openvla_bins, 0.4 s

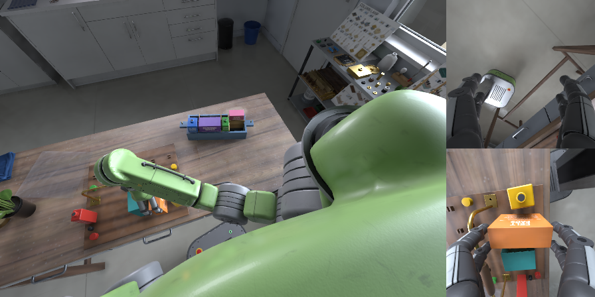R -256 172 630, 0 50 87, 22 85 -49, 104, tips 18 -60 148, 18 59 148, -18 59 148, -18 -60 148. L -533 618 397, 0 50 87, -84 -48 27, 126, tips 18 74 147, 18 -74 147, -18 -74 147, -18 74 147. Base. Head -30 60. Camera 778, 0 -50 -87

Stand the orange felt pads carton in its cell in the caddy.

128 127 127 128 128 128 180 128 128 128 128 128 128 128 128 128 128 128 128 128 128 128 128 128 128 255 128 128 128 128 128 128 128 128 128 128 128 128 128 128 128 128 128
